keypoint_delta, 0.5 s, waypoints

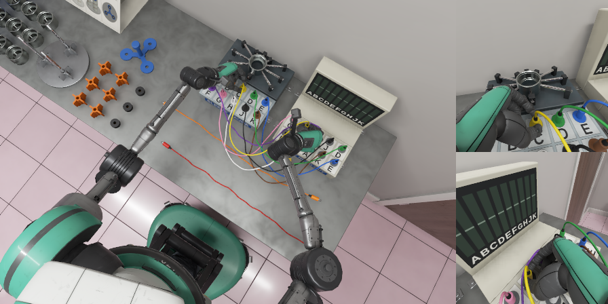R 270 980 309, 7 78 62, 98 5 -18, 5, tips 15 32 124, 16 61 126, 6 44 70, -10 40 63, -21 40 57. L 47 983 458, 50 84 -22, -43 1 -90, 5, tips 17 -34 124, 19 -61 126, 7 -45 62, -11 -43 56, -22 -42 51. Base. Camera 1877, 0 98 22, 100 0 0

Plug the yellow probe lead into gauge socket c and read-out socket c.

R500500499496501501505501499t501500499i500502499m500500504r500500502l500500502 L500500500498500495502500504t500502500i498499500m500501504r500502503l500501503 B500500500
